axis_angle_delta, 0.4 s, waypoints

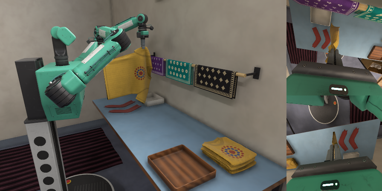R 296 219 452, 0 0 -100, -25 97 1, 4. L 607 298 533, 0 -1 -100, 25 -97 1, 3. Base. Camera 278 -1190 637, 20 93 -31, 98 -22 -3

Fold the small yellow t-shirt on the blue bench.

right position: 0.8 -0.2 -1.7; rotation: -0.08 0.98 0.19 0.1; gripper: 0.1
left position: 0.8 -0.1 -1.6; rotation: 0.36 -0.83 -0.43 0.1; gripper: 0.1
base: 0.0 0.0 0.0
